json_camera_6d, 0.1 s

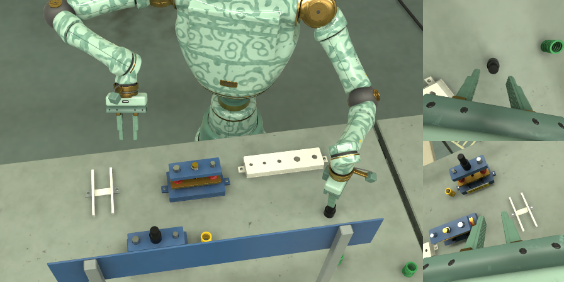R -239 -17 1564, -1 94 33, -100 -1 0, 30. L 371 164 1622, 7 61 79, -51 70 -50, 50. Base. Camera 1528, 0 -58 -82
{"right": {"position": [-0.239, -0.017, 1.564], "rotation": [-0.003, 0.335, -0.942, -1.000, -0.006, 0.001], "gripper": 0.030}, "left": {"position": [0.371, 0.164, 1.622], "rotation": [0.857, 0.369, -0.360, -0.511, 0.700, -0.499], "gripper": 0.050}, "base": [0.000, 0.000, 0.000]}

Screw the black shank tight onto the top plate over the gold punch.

{"right": {"position": [-0.245, -0.019, 1.561], "rotation": [-0.025, 0.335, -0.942, -0.999, -0.027, 0.017], "gripper": 0.030}, "left": {"position": [0.371, 0.170, 1.629], "rotation": [0.926, 0.305, -0.223, -0.378, 0.755, -0.535], "gripper": 0.050}, "base": [0.000, 0.000, 0.000]}
